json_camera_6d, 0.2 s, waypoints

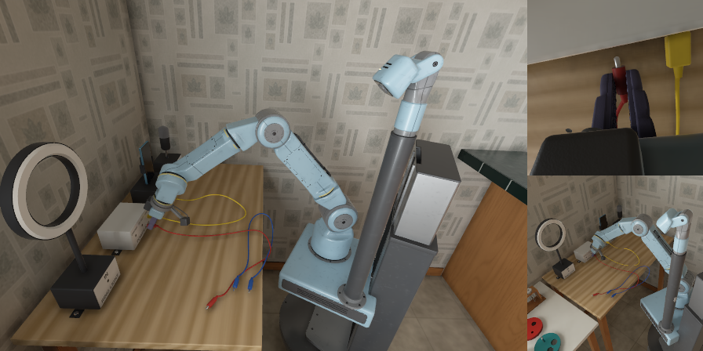R -366 161 870, -50 77 39, 0 -45 89, 11. Base. Camera 631, 5 -87 -49
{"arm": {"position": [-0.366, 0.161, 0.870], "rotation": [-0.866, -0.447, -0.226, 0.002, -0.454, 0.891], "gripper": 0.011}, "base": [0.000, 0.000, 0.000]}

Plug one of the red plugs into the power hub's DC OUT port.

{"arm": {"position": [-0.374, 0.160, 0.870], "rotation": [-0.865, -0.448, -0.225, 0.003, -0.454, 0.891], "gripper": 0.000}, "base": [0.000, 0.000, 0.000]}
